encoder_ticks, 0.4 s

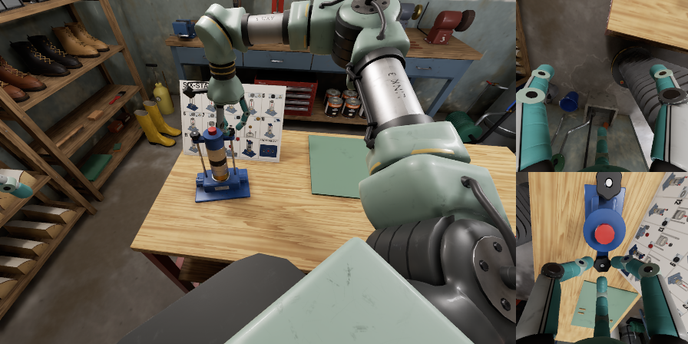R joints 112 39 -114 84 -103 100 -117, 558 -269 272, 0 0 -100, 60 -80 0, 31, tips 0 -23 147, 20 12 147, -21 12 147. L joints 119 44 -93 106 -109 125 -70, 438 216 395, 0 0 -100, 0 -100 0, 142, tips 0 82 147, 71 -41 147, -71 -41 147. Torso joints 427. Base. Head -35 48. Camera 92 -45 641, 55 -38 -74, -57 -82 0
3325,2493,756,3005,876,3188,717,31,0,-23,147,20,12,147,-21,12,147,3406,2545,988,3253,811,3471,1252,142,0,82,147,71,-41,147,-71,-41,147,427,0,0,2048,1653,2593

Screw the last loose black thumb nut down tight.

3332,2489,740,3006,890,3172,415,31,0,-23,147,20,12,147,-21,13,147,3406,2545,988,3253,811,3471,1252,142,0,82,147,71,-41,147,-71,-41,147,427,0,0,2048,1653,2593
